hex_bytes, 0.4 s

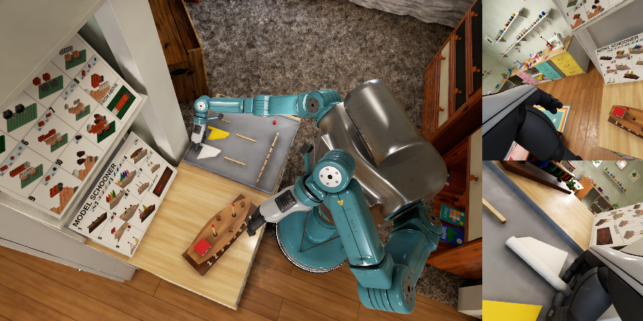R -200 1272 756, 0 100 1, -39 0 -92, 10, tips 17 29 106, 18 65 108, 6 43 75. L 75 702 216, 0 100 0, 90 0 44, 96, tips 15 12 123, 21 -106 124, 4 -106 125. Base. Camera 1273, 0 88 47, 100 0 0

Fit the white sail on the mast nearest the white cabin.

8008037EB800800800F6E80180D8018057D2803800800800800800800800800800000800800800800800800800800800800800800
